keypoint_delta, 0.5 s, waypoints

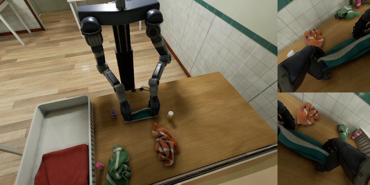R -77 911 453, 20 98 -7, 21 -12 -97, 74, tips 15 2 125, 21 91 125, 4 92 125, -13 92 122, -28 93 108. L 88 910 487, -15 98 -15, -21 12 97, 74, tips 15 -2 124, 21 -91 126, 5 -91 126, -12 -92 122, -28 -92 108. Base. Camera 1733, -1 80 59, 100 1 0

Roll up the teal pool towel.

R502499496505498465492503526t501523498i500483500m500486500r500484500l500486501 L500501495508496464493503531t501474498i500517499m499513498r500515500l500513501 B500500500
